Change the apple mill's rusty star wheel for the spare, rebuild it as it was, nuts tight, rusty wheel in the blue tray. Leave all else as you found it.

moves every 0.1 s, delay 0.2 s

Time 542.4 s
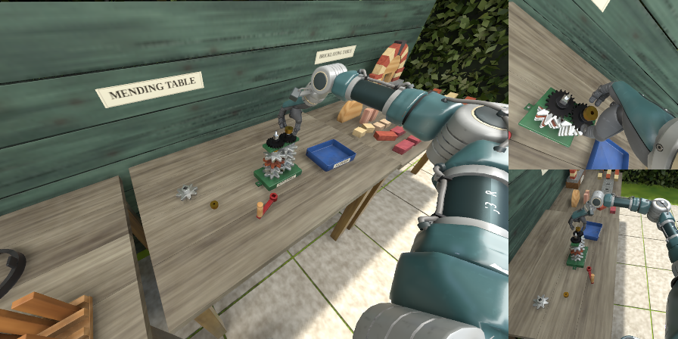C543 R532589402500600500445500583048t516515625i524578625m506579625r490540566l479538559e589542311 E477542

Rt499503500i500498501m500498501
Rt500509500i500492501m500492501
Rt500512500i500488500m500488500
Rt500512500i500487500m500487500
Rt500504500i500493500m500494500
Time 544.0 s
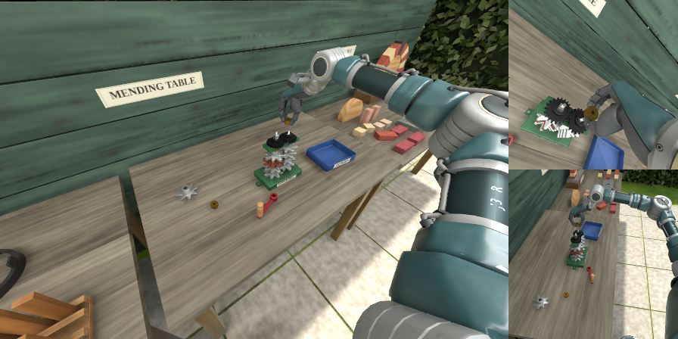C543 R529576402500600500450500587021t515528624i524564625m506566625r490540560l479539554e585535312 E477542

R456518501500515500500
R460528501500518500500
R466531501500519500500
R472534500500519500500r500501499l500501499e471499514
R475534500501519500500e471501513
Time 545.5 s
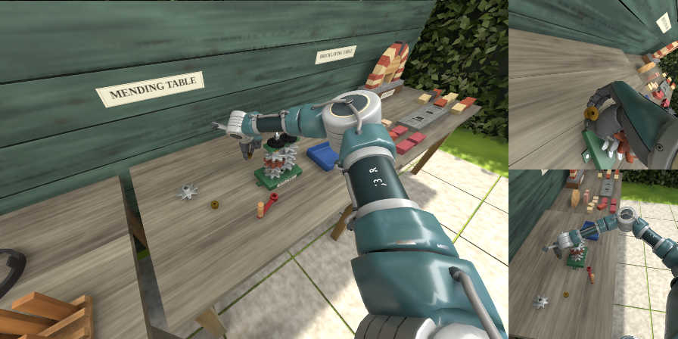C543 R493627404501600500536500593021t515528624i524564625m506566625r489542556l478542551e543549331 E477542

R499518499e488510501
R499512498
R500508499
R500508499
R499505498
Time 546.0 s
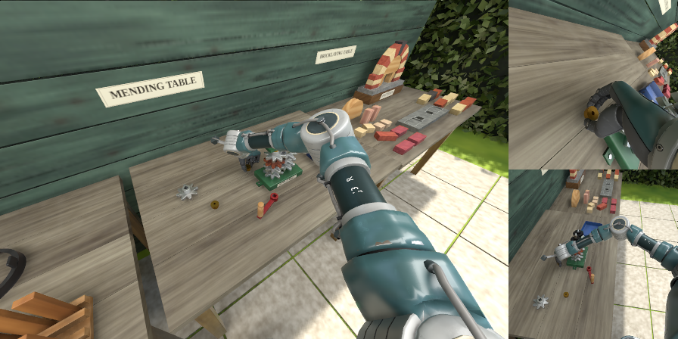C543 R493639404501600500544500590021t515528624i524564625m506566625r489542556l478542551e539555331 E477542

R499501498
hold
hold
Rt501509498i499496499m500495498
Rt500501500i500500501m500499500
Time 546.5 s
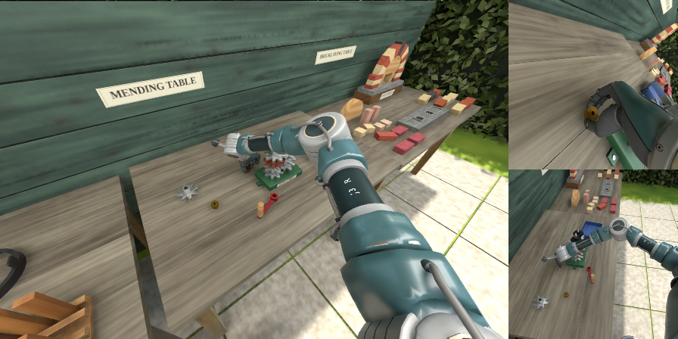C543 R493641404501600500544500590021t515528624i524564625m506565625r489542556l478542551e538556332 E477542

Rt500499500i500501500m500501500
Rt500499500i500502500m500502500
Rt500499500i500502500m500503500
R500497499t500498500i500503500m500503500
R500488499t500492500i500509500m500508500r500500503l500499503
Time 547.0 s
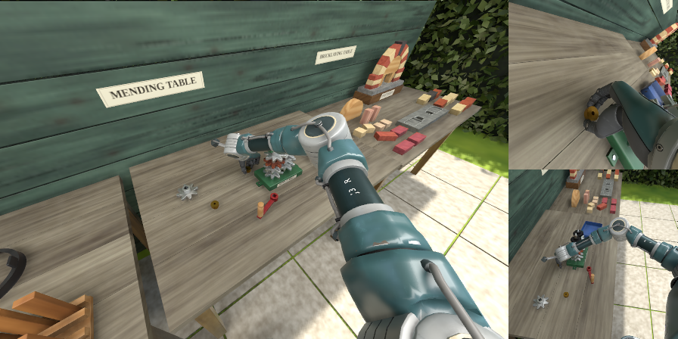C543 R493641404501600500544500590026t515525624i524566626m506568625r489542556l478542551e538556331 E477542

R500477499500498500500t500493500m500506500r500499504
R501462498500492500500r500498507l501498506
R503451497500487500500t500499500e523472496
R506446496500484500500r500500504l500500503e529470493
R507447495500482500500r500500502l500500502e531473491
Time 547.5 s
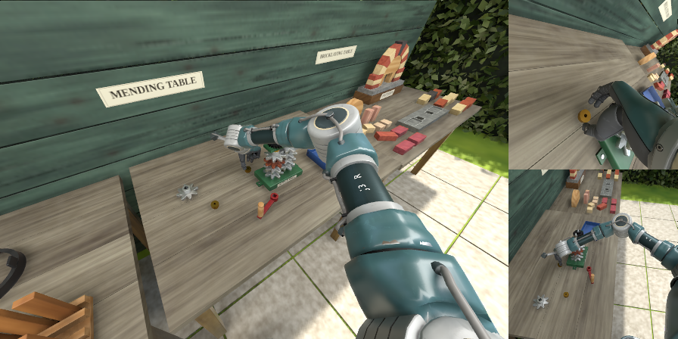C543 R493628404501600500535500594041t515518624i524575626m507575625r490541563l478539557e545548330 E477542

R508452495500480500500r500500502e532479490
R509458495500480500500e531484489
R510463494500480500500r500500502l501500501e530489489
R512464493500480500500e529491489
R514465493500480500500
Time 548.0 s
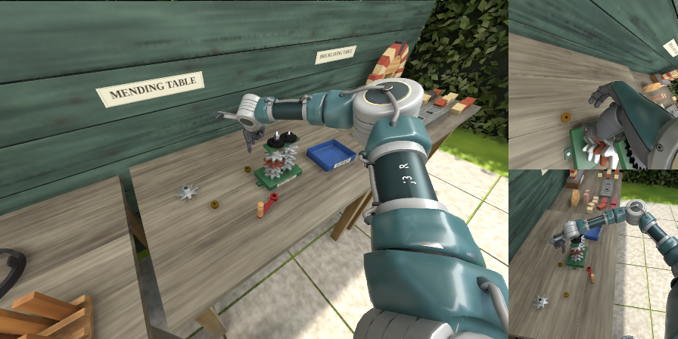C543 R498605402501600500502500600041t515519624i524575626m507575625r490541565l478539559e560537325 E477542

R515465492500480500500
R518466491500480500500
R522466489500480500500
R527470488500482500500
R530477486500484500500
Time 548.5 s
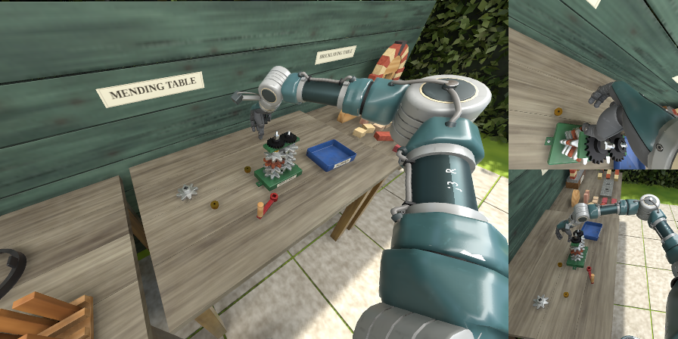C543 R506587398501600500467500594041t515519624i524575626m507575625r490541566l479539559e576535318 E477542

R529492487500487500500
R524508489499490500500
R515521493499492500500e513510493
R507526496500493499500
R501522498
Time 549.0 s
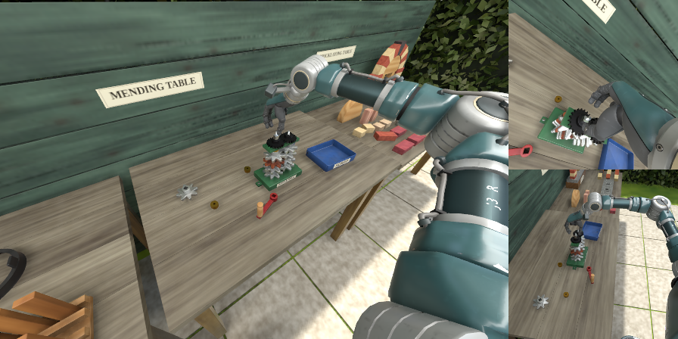C543 R519586393500600500448500585041t515519624i524575626m507575625r490541566l479539559e587539312 E477542

R500517498
R500509498500500500500
hold
hold
hold
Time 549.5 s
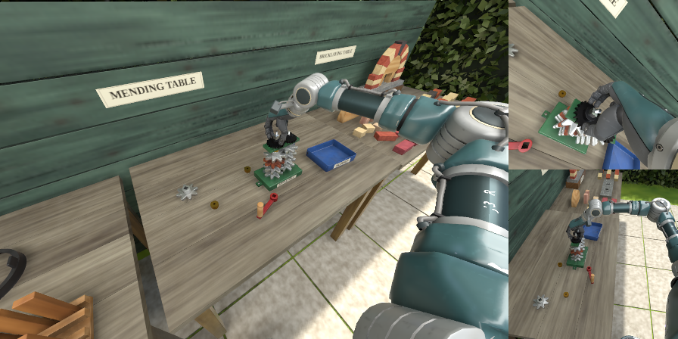C543 R520593393501600500444500583041t515519624i524575626m507575625r490541566l479539559e588542311 E477542

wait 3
R499500499t500506500i500494500m500494500
R499501499t500511500i500488500m500489500
R499503499t500512500i500488500m500488500
R500504499t500504499i499497499m500498499r500500499
Rt501515496i498495498m499494497r500500497l500500498
Rt503527490i498490496m499489494
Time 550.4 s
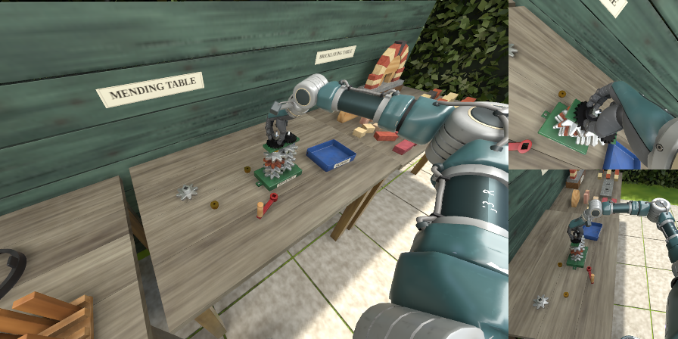C543 R520594393500600500444500583025t515526625i524565626m507566626r490541566l479539559e588542312 E477542

Rt503530488i498487495m499486494r500500497l501500497
Rt503531488i498485495m500485494r500500497
Rl501501498
Rr500500497l501501498
Rl500500498
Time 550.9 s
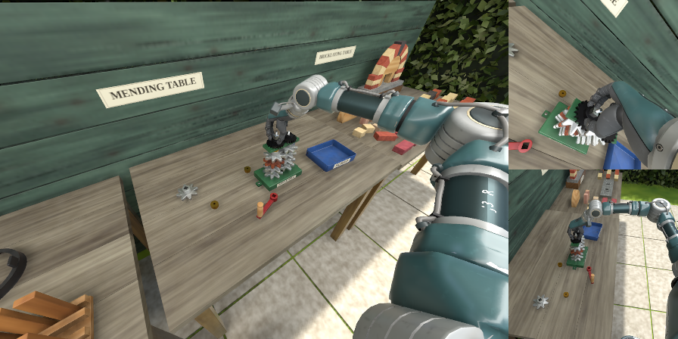C543 R520594393501600500444500583022t515528624i524565625m506566624r490541562l479540556e588542312 E477542

R499500499r500501497l500500498
R499491499
R499480499r500501497l500501498
R499468498
R499462498
R499463498r500501499l500501499e496486499
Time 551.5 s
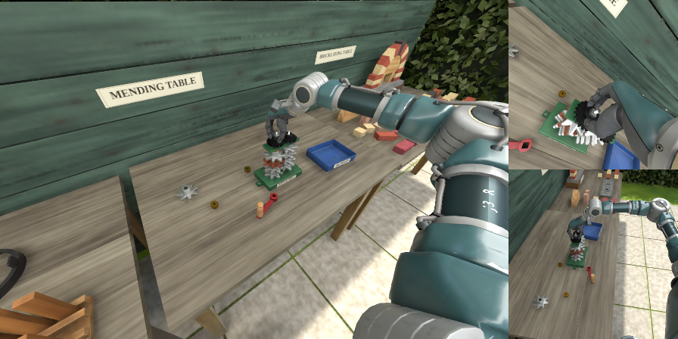C543 R520590393501600499445501583022t515528624i524564625m506566625r490541558l478541552e588541311 E477542

R497467497t502527490i498488496m499487495
R490475495t502529489i498487496m499486495r500501499
R481486492t503530488i498486495m499485494
R470503488
R463516485
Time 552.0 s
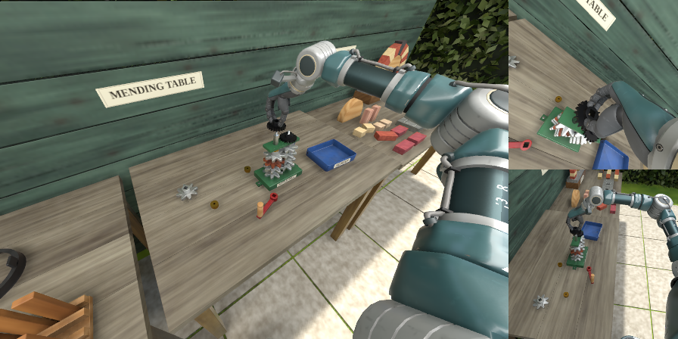C543 R517575392501600500444500583022t515528624i524565625m506566625r490542556l478542551e585535312 E477542

R459527484
R460531485e484501511
R461535485e482502512
R462536485e480504513
R463539485e478507514
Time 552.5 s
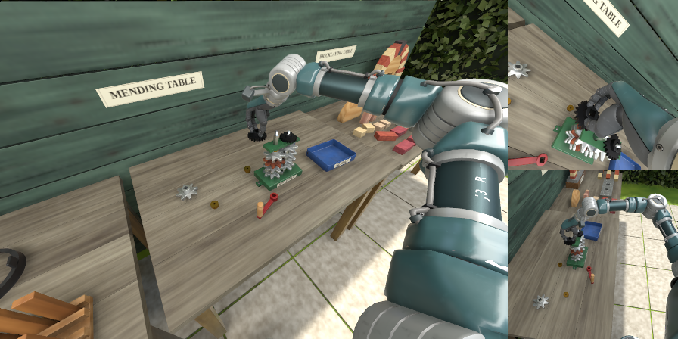C543 R499586386501600500444500583022t515528624i524565625m505566625r490543556l478542551e578535317 E477542

R465539486e477509514
R466540487e475510514
R468541487e474513514
R469543488e474515513
R471544488e472519513
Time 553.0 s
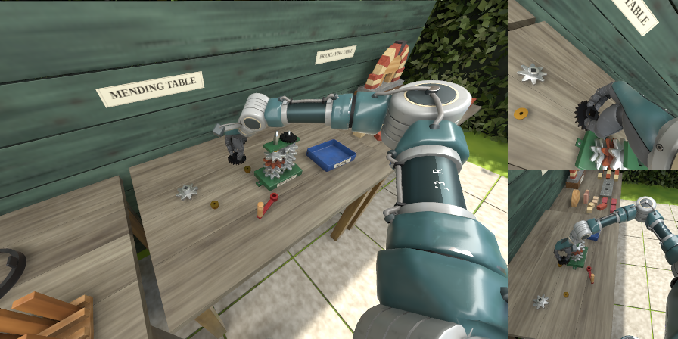C543 R481607379501600500444501583022t515528624i524565625m505566625r490543556l478542551e566539324 E477542

R474545490e474521511
R479544491e477522509
R486537494e481521507
R492528496e489518504
R496518498e494512502
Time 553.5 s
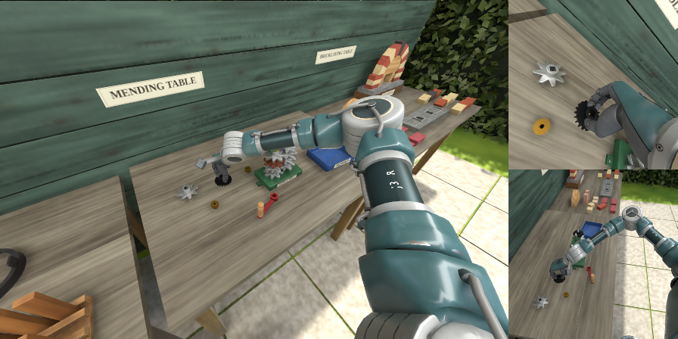C543 R468630374501600500444501583022t515529624i524565625m505566625r490543556l478542551e553549329 E477542

R499512498e497508501
R500508499e497506501
R500508498e497507501
R499505499e499503500
hold
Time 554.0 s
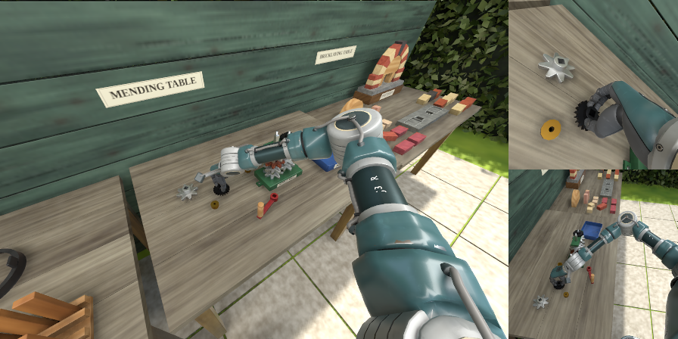C543 R467639374501600500444500583022t515529624i524565625m505566625r490543556l478542551e551554330 E477542

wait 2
Rt502523492i498489497m500488496
Rt500508498i499496499m500496499
Rt500499500i500501500m500501500
Rt500499500i500501500m500501500
Rt500499500i500502500m500502500
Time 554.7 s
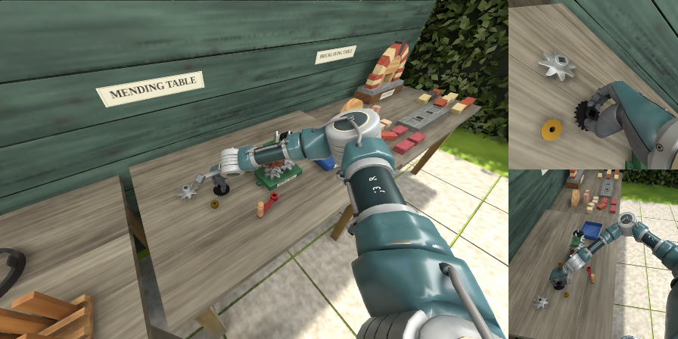C543 R466639374501600500444500583024t514527624i524565625m505567625r490543556l478542551e551553330 E477542

R500499498t500498500i500502500m500502500
R500491498t500494500i500506500m500506500r500499501l500499501
R501480499t501491500i500508500m500509500r500497503l500500503
R503464500t501494500m501506500r500498506l500499503
R506453501i500503500m501502500l501498506e512475495
R511447503r500500503l501499503e515472493
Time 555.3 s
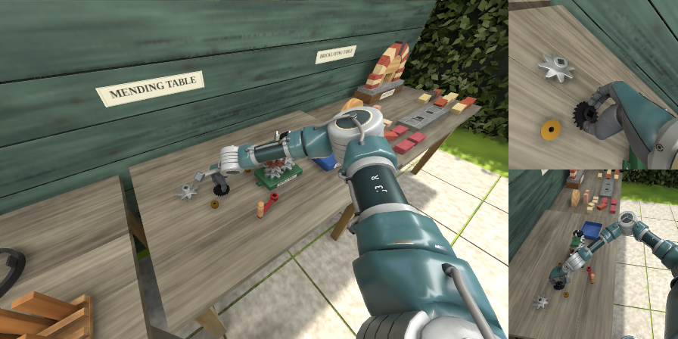C543 R467634374501600500444500583039t515520624i524573625m505575625r490540558l478541553e553550329 E477542

R516447505m500499500r500500502l500500503e519474491
R522449507r500500502l500500502e524480489
R526451510r500500502e525483488
R531455512r500500502e526487487
R534459513r500500502l501500501e526491487
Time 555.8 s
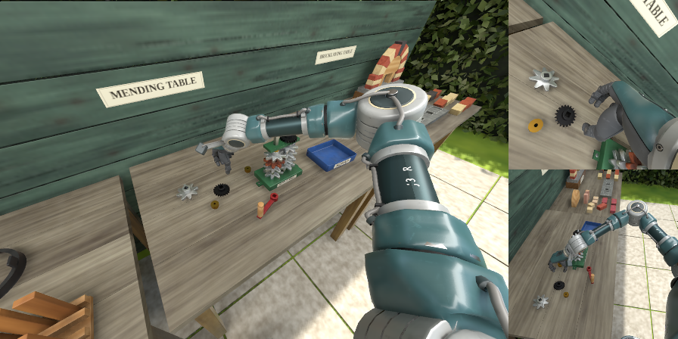C543 R475608377500600500445500583042t515518624i524575625m506575625r490540564l478540558e564538324 E477542

R538463515e526495487
R541466516l500499501e525498487
R544471517e524502488
R546475518e522503488
R547479519500500500500e520504489
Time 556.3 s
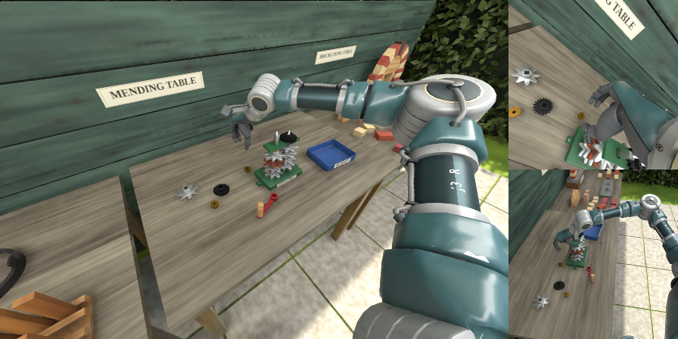C543 R494589385500600500444500583042t515518624i524575625m506575625r490540566l479539560e577535317 E477542

R548484519e517506491
R550490520e516507491
R549497520
R544507517
R536515514
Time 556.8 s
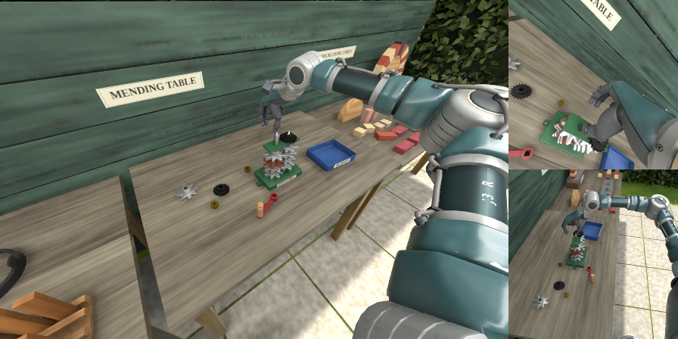C543 R519581396500600500444500583042t515518624i524575625m506575625r490540566l478539560e586538312 E477542

R523521509
R512523504
R503520500
R500515499
R499508498
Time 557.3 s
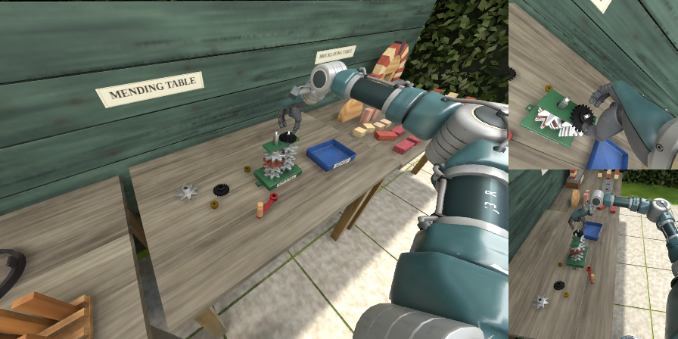C543 R532590401500600500444500583042t515518624i524575625m506575625r490540566l478539560e589543311 E477542

R500503498
hold
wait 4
R499500499t500505500i500495500m500495500
R499501499t500510500i500490500m500489500
R499503498t500511500i500489500m500488500
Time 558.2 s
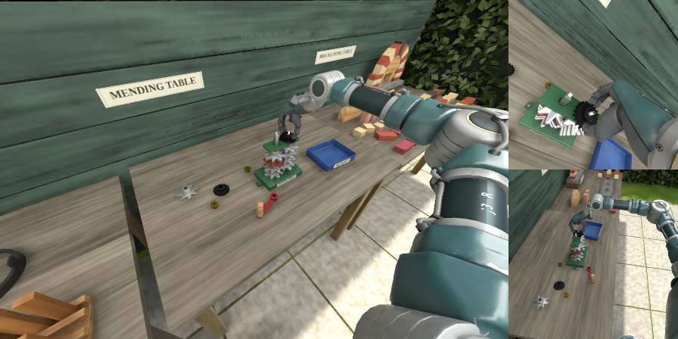C543 R533593402500600500444500583041t515518624i524575625m506575625r490540566l478539560e589544311 E477542

R499503498t500509500i500495500m500495500
Rt500499500i499500500
Rt501510497i499495498m500494497r500500499l501501499
Rt502522493i498489497m499488495r500500497l501500497
R500502498t503531488i498485495m499485493l501500497
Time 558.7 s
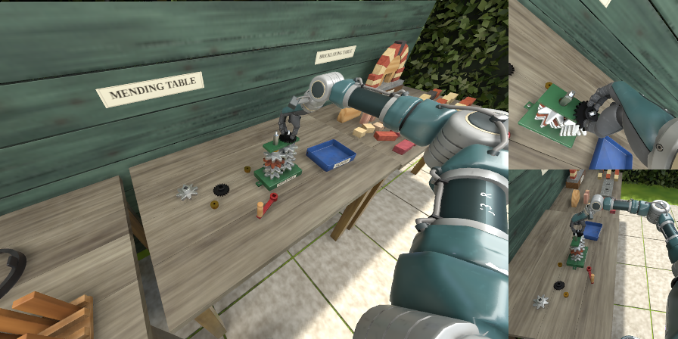C543 R532594402500600500444500583026t515525624i523566625m506566625r490540566l478539560e589545312 E477542

Rt503530489r500500497l501500497
Rt503530489i498485495m500485494r500500497l501500497
Rr500500497
R500500499r500500497l500500498
R500491499e498496501
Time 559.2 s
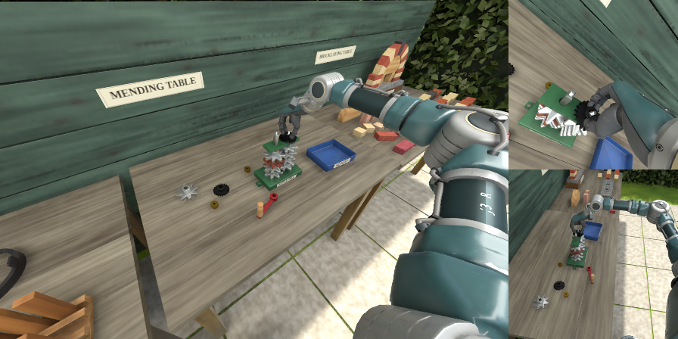C543 R532594402500600500444500583023t515527624i523565625m506565625r490540561l479539555e589545312 E477542

R499479498r500501497l500501498e498492500
R499467498t502527490i499487496m499486494e497489500
R498463497t502530488i499485495m499485493l500501498e496488500
R494460496t502527490i499487496m500486494r499501499
R487458494t502530489i498485496m500485494l500501499
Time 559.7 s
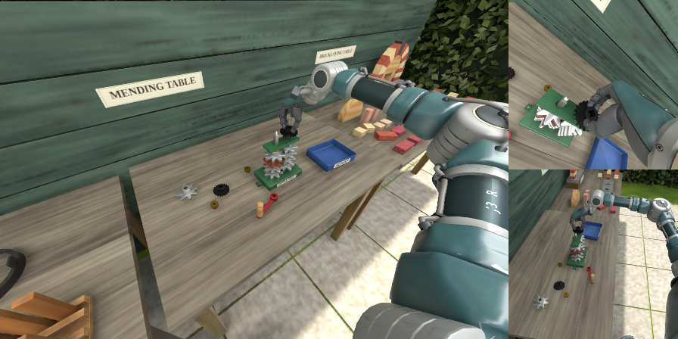C543 R533584401500600500445500583022t515527624i524565625m505565625r491540557l479540552e588540311 E477542

R476465491r499501499
R465476487i497486495m499484493r500502499l500501499
R456493484e486490507
R452506483e486492507
R453519483e486497508
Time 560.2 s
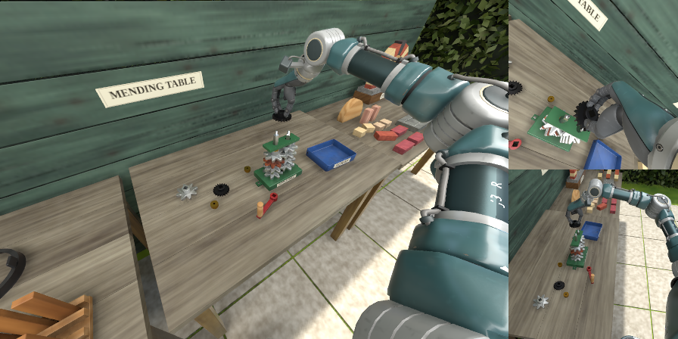C543 R519570397500600500444500583022t515527624i524564625m506565625r490542556l478542551e583534313 E477542

R456528484e486502510
R460536485e486505510
R464540487e486506510
R469543488
R472545489
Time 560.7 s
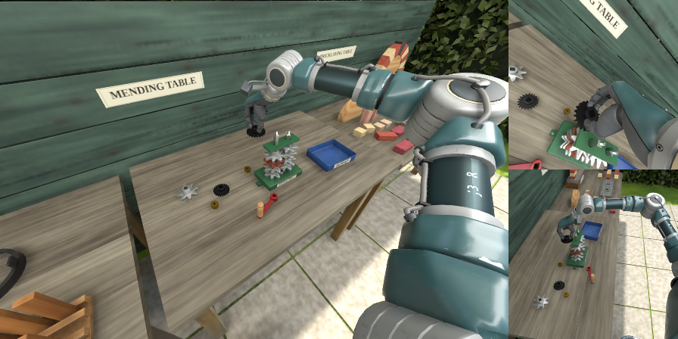C543 R498585390501600500445500583022t515527624i524564625m506565625r490543556l478542551e576534318 E477542

R477548491
R480550492e485515511
R484551494e485516510
R486552494e485519510
R491552496e487523509
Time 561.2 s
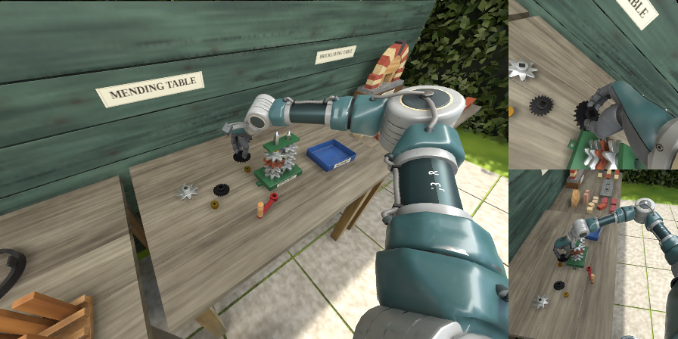C543 R486611386501600500444500583022t515527624i524564625m506565625r490543556l478542551e568541323 E477542

R494550497e487522508
R497541498
R497530498
R499519498
R499513498
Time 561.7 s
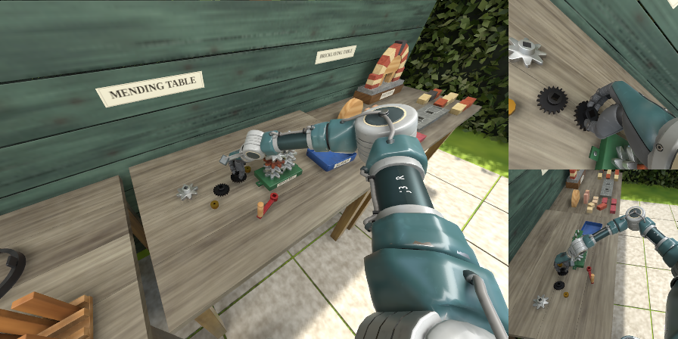C543 R484634385500600500444500583022t515527624i524564625m506565625r490543556l478542551e563551327 E477542

R499509498
R499507499
R500504499
hold
hold
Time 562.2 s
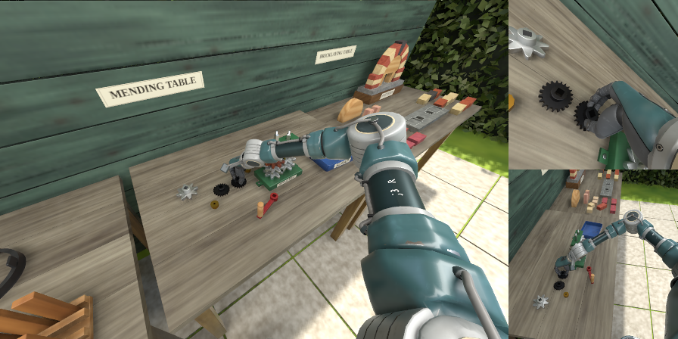C543 R483639385500600500444500583022t515527624i524564625m506565625r490543556l478542551e562554328 E477542

Rt502516496i499493498m500492497
R500500499t501500500i500500501m500499500
Rt500499500i500501500m500501500
Rt500499500i500502500m500502500
Rt500499500m500502500
R500499498t500498500i500503500m500503500
R500493498t500493500i500508500m500507500r500500503l500499503
R500485499t500493500i500509500r500499504
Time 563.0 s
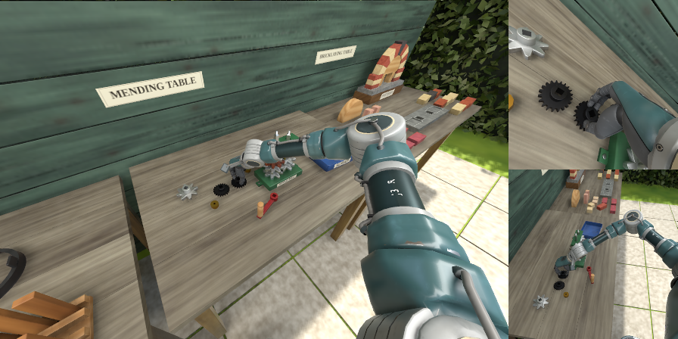C543 R483639386500600500444500583028t515524624i524567625m506568625r490543556l478542551e562554328 E477542

R499481499t500496500i500505500r500498507l501498506
R499482498t500500501i500501500l500499503e501490499
R499489498t500501500r500500503
Rr500500502l500500502
Rr500500502
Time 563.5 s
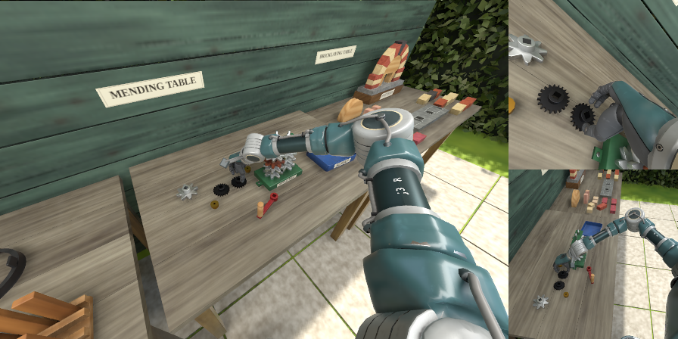C543 R484632385500600500444500583041t515518625i524575625m506574625r490541563l478540556e563550327 E477542

hold
Rr500500501l501500502
Rt500497501i500504501m500502500r500499502
Rt500487502i499514502m500510501r500497512l501498505
Rt500477500i498525500m499521501r498511541l501500526
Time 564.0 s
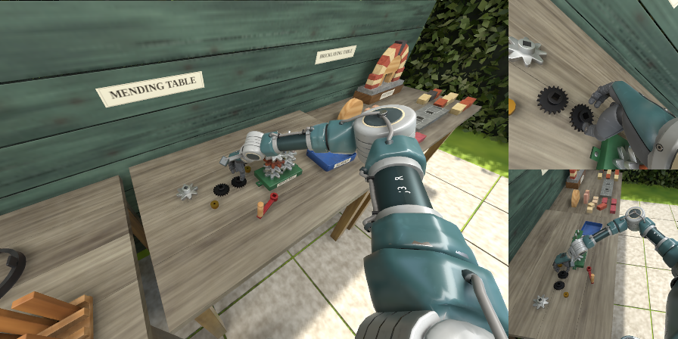C543 R483632385500600500444500583041t515519624i524575626m506575625r490541566l479539559e563550327 E477542

Rt500474498i498524498m498526500r495544553l497523546
Rt500481497i498515497m498522499r496568540l491557540
Ri499508498r500548516l492559518
Rr502526500l495541496
Rr501509498l501514495
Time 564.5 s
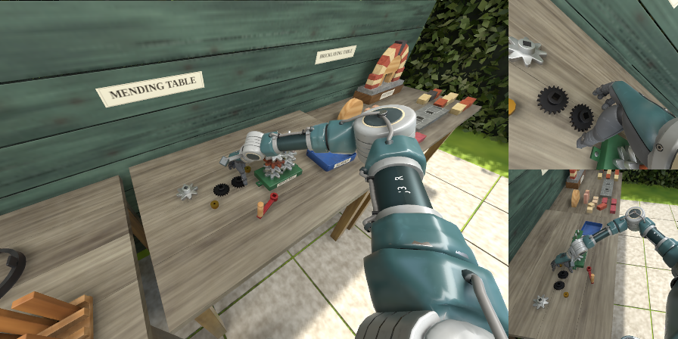C543 R483632385500600500444500583096t515489623i521604624m504605626r486597624l472587609e563550327 E477542

Rl501507496
R500497499t500508502i500497501m500497500r500499499l501496502
R500489499t500513502i500492502m500491500r500491500l500490504
R502478499t500516501i500489501m500488500r500488500l500490504
R506463500t500511500i500487500m500489500r500488500l500491502
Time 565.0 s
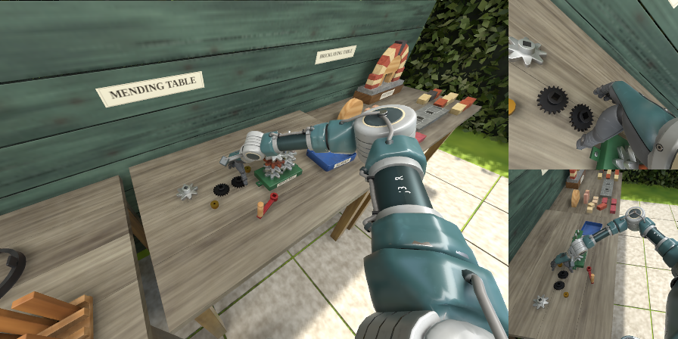C543 R484631385500600500444500583093t515495625i521603625m504603626r488602622l473596607e563549326 E477542

R512453502t500509500i500490500m500489500r500488500l500495501e514480492
R518448504t500504500i500490500m500489500r500495500
R524449505t500503500i500495500m500495500r500495500
R530453507i500497500m500496500
R535456508t500504500m500499500
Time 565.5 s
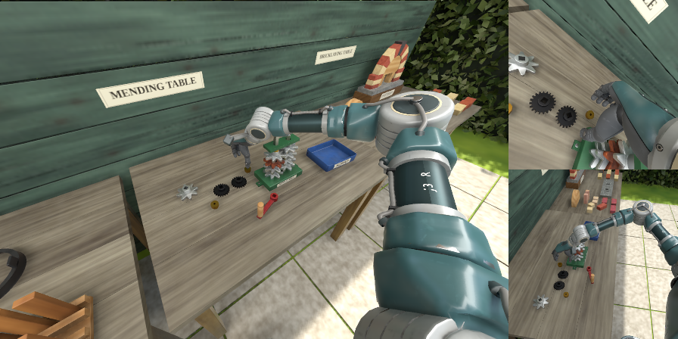C543 R491609388500600500445500583062t515508625i521585626m504586626r488587622l472587609e572541322 E477542

R540461510t501513499i500495500m500496499e523493485
R543466511t500501500i500499500m500499500
R546475512t500496500
R546484512t500493500m500501500
R541499510
